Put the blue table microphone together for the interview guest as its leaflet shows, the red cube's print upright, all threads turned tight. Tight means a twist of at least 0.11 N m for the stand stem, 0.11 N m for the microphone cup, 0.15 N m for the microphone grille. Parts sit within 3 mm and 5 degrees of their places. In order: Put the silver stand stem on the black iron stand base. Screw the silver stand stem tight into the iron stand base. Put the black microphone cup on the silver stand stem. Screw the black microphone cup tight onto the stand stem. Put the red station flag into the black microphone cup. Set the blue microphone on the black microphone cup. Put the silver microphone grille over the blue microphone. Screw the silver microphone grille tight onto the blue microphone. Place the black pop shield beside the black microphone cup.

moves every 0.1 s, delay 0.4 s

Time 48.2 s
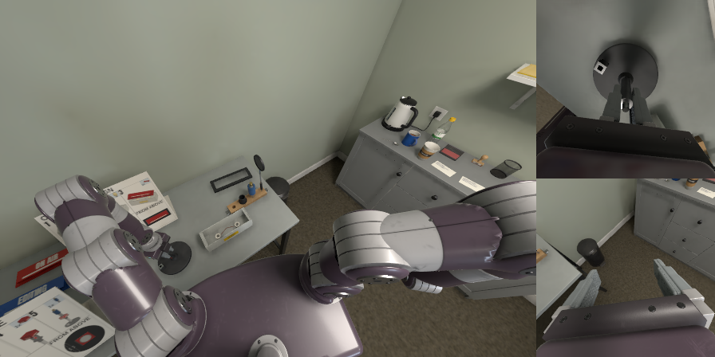C552 R597653315518565574598490484094e572548272 L388711309500600500534500594020e394583303

hold
L500499500501501500515
hold
hold
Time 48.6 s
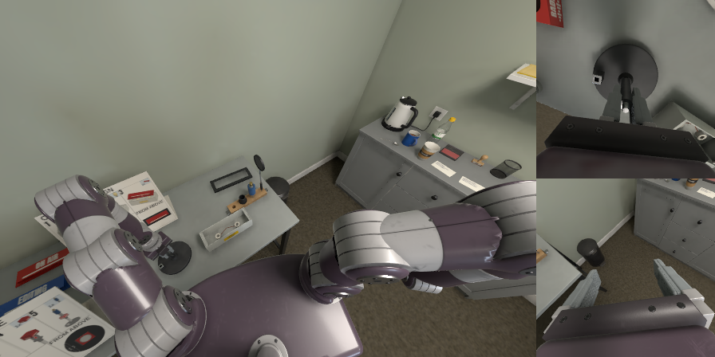C552 R597653315518565574598490484094e572548272 L388711309500600500554500584020e394583303

L500499500500500500500
hold
hold
hold
hold
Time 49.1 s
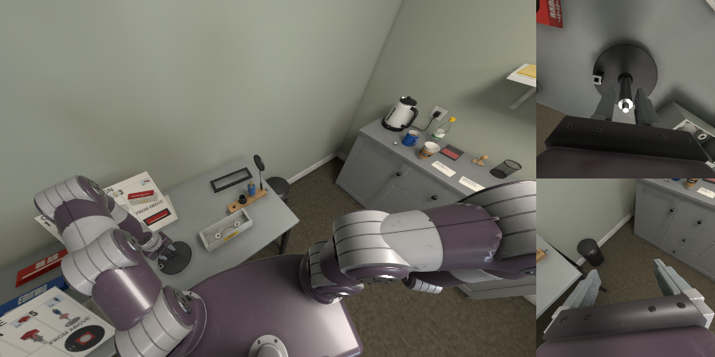C552 R597653315518565574598490484094e572548272 L388711309500600500554500584035e394583303

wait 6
L500489499
L500478499500500501500
L501475499
L502477500
L501479500
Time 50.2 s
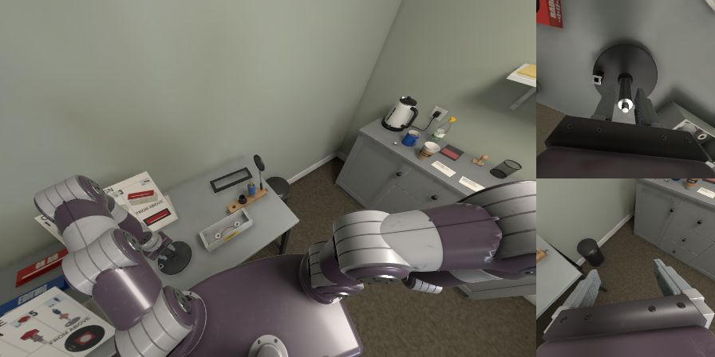C552 R597653315518565574598490484094e572548272 L388710309500600500554500584035e394582303

Re496501500 L501479501499500499522e509482491
L511479510499497499500e520484495
Re490502501 L525473523500494498500e536479501
L540472536500492497500
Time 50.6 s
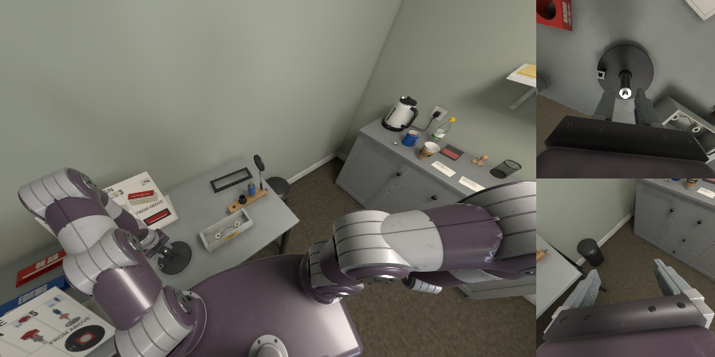C552 R597655315518565574598490485094e576550272 L388703309499600501554500584035e396574302

L551481546501491497500
L549497544501491498500
L542505540501492499500
L540507540501492499500
